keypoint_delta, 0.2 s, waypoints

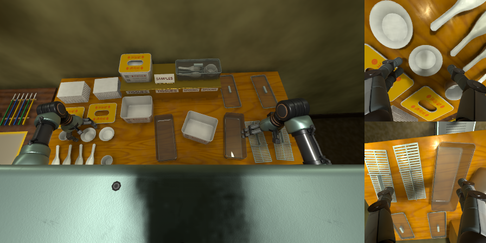R 360 687 251, 0 100 0, -100 0 0, 126, tips 0 -75 146, 12 74 147, -12 74 147. L -517 784 295, 0 100 -1, -67 -1 -74, 92, tips 0 55 146, 12 -53 147, -12 -54 147. Base. Head 0 65. Camera 834, 0 91 42, 100 0 0

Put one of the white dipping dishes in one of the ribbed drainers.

R500500500i500500500m500500500 L500508499496501499502499505t500500500i500500500m500500500 B500500500
